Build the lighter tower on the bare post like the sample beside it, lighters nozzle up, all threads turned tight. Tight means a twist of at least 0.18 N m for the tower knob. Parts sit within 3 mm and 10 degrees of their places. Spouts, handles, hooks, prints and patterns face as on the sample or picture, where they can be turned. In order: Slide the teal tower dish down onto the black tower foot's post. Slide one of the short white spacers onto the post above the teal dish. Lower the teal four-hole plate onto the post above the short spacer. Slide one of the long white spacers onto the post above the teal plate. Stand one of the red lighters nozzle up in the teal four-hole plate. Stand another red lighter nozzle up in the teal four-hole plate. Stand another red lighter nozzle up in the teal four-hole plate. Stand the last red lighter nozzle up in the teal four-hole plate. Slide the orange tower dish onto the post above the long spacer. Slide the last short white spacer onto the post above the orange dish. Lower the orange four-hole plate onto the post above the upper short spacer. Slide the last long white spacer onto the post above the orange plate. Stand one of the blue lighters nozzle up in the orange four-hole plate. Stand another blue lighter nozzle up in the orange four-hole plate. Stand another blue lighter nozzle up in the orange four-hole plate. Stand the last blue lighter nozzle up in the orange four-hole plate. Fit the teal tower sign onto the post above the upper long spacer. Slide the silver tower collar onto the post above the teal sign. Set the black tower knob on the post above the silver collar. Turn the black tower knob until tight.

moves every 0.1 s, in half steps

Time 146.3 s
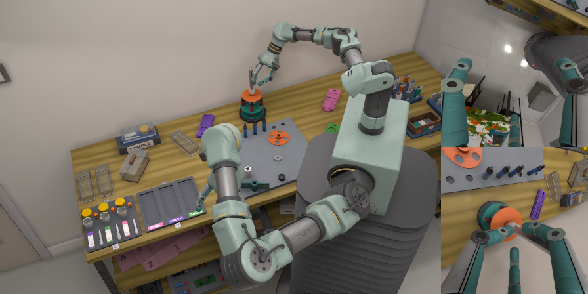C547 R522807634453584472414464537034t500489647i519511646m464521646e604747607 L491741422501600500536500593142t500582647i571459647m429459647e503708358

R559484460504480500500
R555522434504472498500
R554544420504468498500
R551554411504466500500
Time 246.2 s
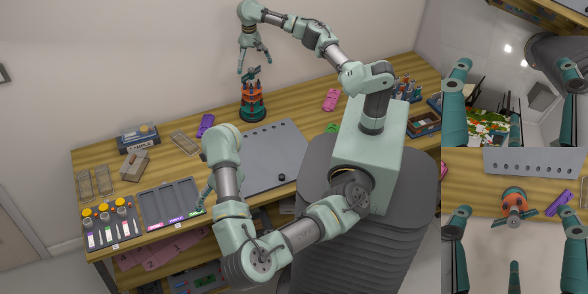C547 R513781634500600500401500510142t500418646i571541647m429540646e576734602 L490741422501600500536500593142t500582647i571459647m429459647e503708358

R495496464500492500500t500513500i489494500m511494500
R489496433500486500500t500512500i490494500m511494500
R483498403500478500500t500508500i491494500m510494500
R480502384500474500500t500506500i490494500m510494500
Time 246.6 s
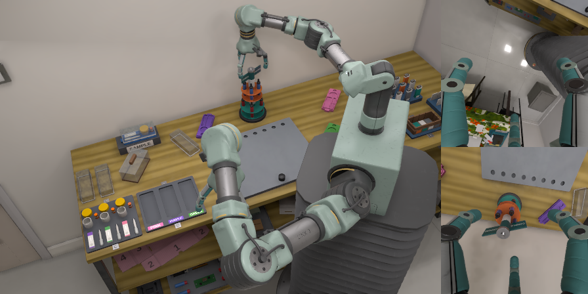C547 R511781622500600501400500500116t500433647i558533647m443533647e578734603 L491741422501600500536500593142t500582647i571459647m429459647e503708358

R485508375498470500500t500505500i490494500m510494500
R491516375498468500500t500505500i490495500m510494500
R503528378498468500500t500506500i490495500m510494500
R511538380498468500500t500508500i490494500m510494500
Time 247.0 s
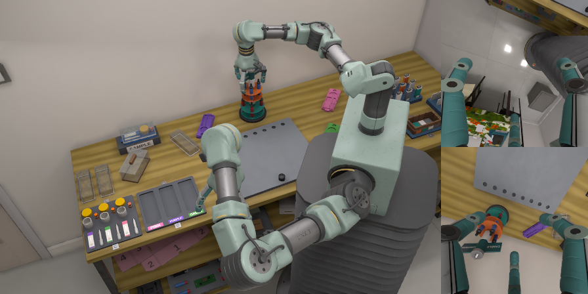C547 R509785599500600501402500480093t500440647i545526647m455526647e579736604 L490741422501600500536500593142t500582647i571459647m429459647e503708358

R522550387498468500500t500509500i490494500m510494500
R530558392498470500500t500509500i490494500m511494500
R537564400500470500500t500508500i490494500m511494500
R541568403500470500500t500508500i489494500m511494500
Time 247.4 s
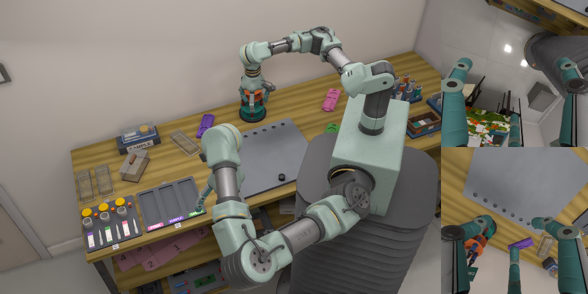C547 R515796580500600501408500462067t500451647i533519647m468518647e581741604 L490741422501600500536500593142t500582647i571459647m429459647e503708358

R545570407498470500500t500511500i489494500m511494500
R545570405498472500500t500512500i495497500m505497500
R545570407498472500500t500512500i495497500m505497500
R543572405500470500500t500513500
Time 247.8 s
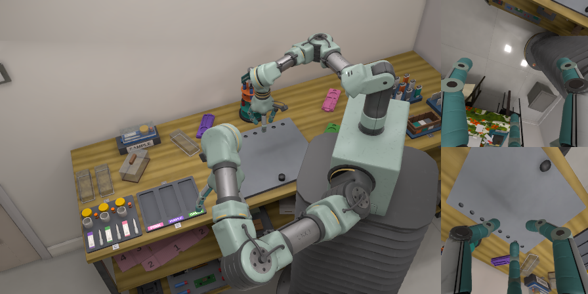C547 R523809563500600500416500446045t500466647i525515647m476514647e580749603 L490741422501600500536500593142t500582647i571459647m429459647e503708358

R543572405500470500500t500505498i492495497m508495497
R543572405500470500500t500502500i498499500m501500500
R545570407498472500500t500505499i495497498m505497498e472566476
R545570407498472500500t500513496i487493494m512493494
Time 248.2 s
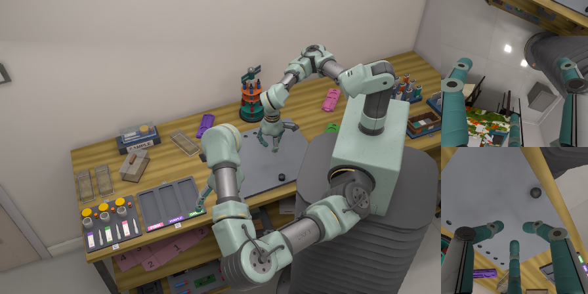C547 R530823545500600500428500431032t500473646i520512645m481511645e576759600 L490741422501600500536500593142t500582647i571459647m429459647e503708358

R543568409498472500500t500502501i502501501m497501501
R538562417500474500500t500498501
R533550434500478500500t500495502
R523534454500486500500i504502501
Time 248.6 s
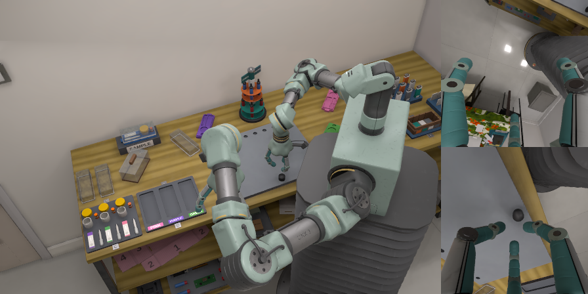C547 R537834531500600500440500420035t500474646i522513647m478512646e569770594 L490742422501600500536500593142t500582647i571459647m429459647e503708358

R512516477500492500500m499501500
hold
hold
hold
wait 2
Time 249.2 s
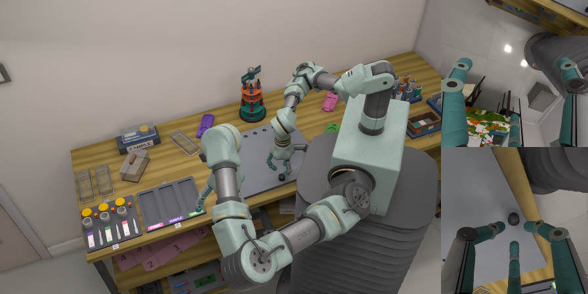C547 R538835529500600500441500419037t500474646i523513647m477513646e568773592 L490741422501600500536500593142t500582647i571459647m429459647e503708358

R502498502
hold
hold
hold
R504520502
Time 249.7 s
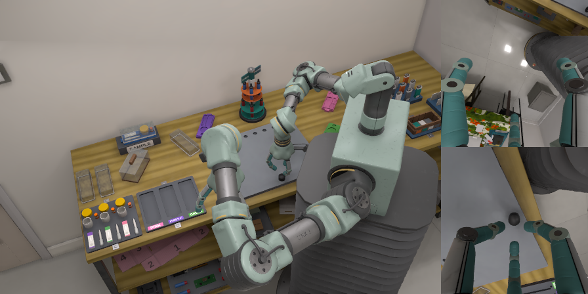C547 R538835530500600500441500419037t500474646i523513647m477513646e568773592 L490741422501600500536500593142t500582647i571459647m429459647e503708358

R504542502
R506558502
R504556500500500502500
R504548500
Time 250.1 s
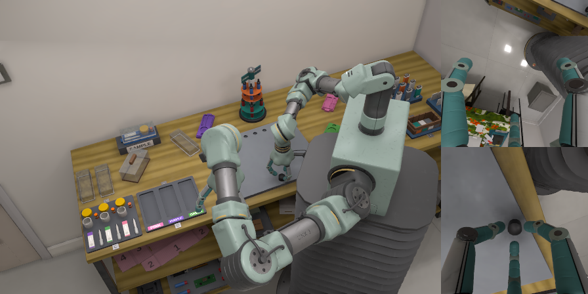C547 R538846530500600500441500419037t500474646i523513647m477513646e571779591 L490741422501600500536500593142t500582647i571459647m429459647e503708358

R502534500
R502518500
hold
hold
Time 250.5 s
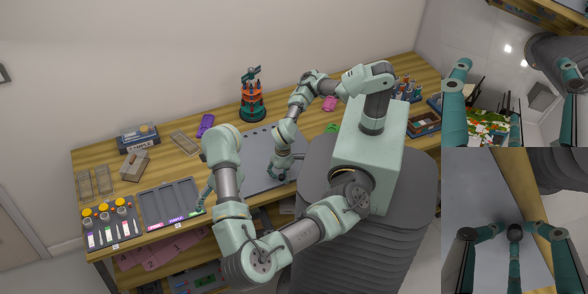C547 R538849530500600500441500419037t500474646i523513647m477513646e573782590 L490741422501600500536500593142t500582647i571459647m429459647e503708358

hold
Rt500504500i496498500m503498500
Rm504498500
Rt500504500i496497500m504498500
Rt500504500i496498500m504498500
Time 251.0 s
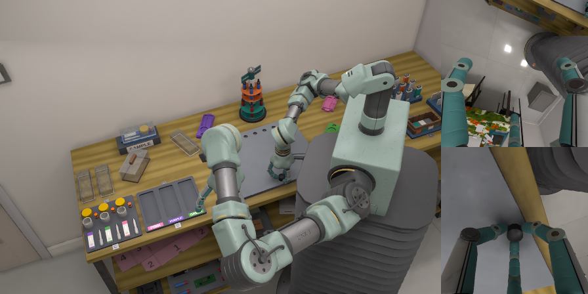C547 R538849530500600500441500419028t500478646i519511647m481511646e573782590 L490741422501600500536500593142t500582647i571459647m429459647e503708358

Rt500506498i492495497m508496497
Rt500502500i498499500m502499500
Rt500504498i493496497m506496497
Rt500510496i486492493m513492493
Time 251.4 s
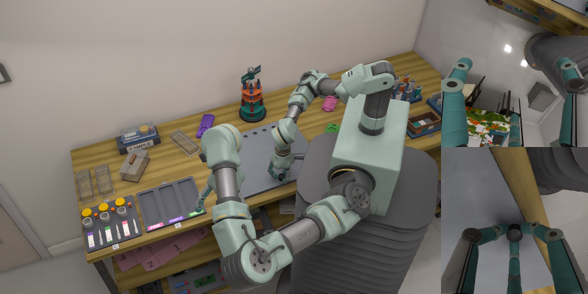C547 R538849530500600500441500419024t500480646i517510647m482510646e573782590 L490742422501600500536500593142t500582647i571459647m429459647e503708358

Rt500514494i482490490m518490490
Rt500513494i484491491m516491491
Rt500512495m516492492
Rt500511495i486492492m515492492
R502494500m514492493
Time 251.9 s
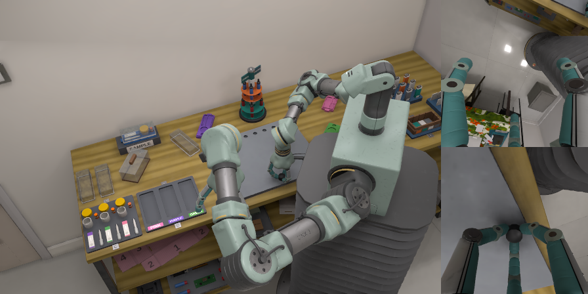C547 R538849530500600500441500419022t500481646i516509646m483509646e573782590 L490741422501600500536500593142t500582647i571459647m429459647e503708358

R502476500t500510495i486492493
R502454502e491478509
R497434518500492500500
R493426536500484500500
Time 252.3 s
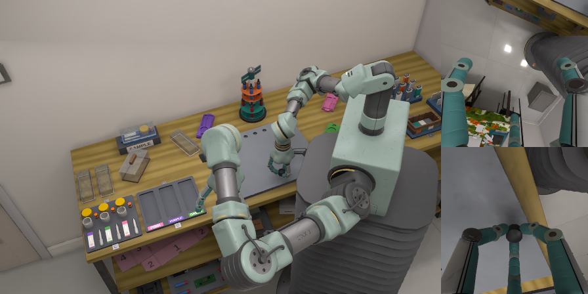C547 R538841532500600500443500418022t500481646i516509646m483509646e572778592 L490742422501600500536500593142t500582647i571459647m429459647e503708358

R487426567500472500500t500512495i485492492m516492492
R484430587500462500500
R481434603500456500500
R478434605500454500500
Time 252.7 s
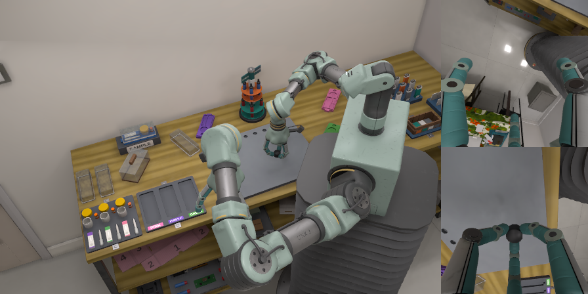C547 R534829547500600500464500407022t500481646i516509646m483510646e579766599 L490741422501600500536500593142t500582647i571459647m429459647e503708358

R478434607500454500500
R478434605500454500500
R478434605500454500500
R478434605500454500500
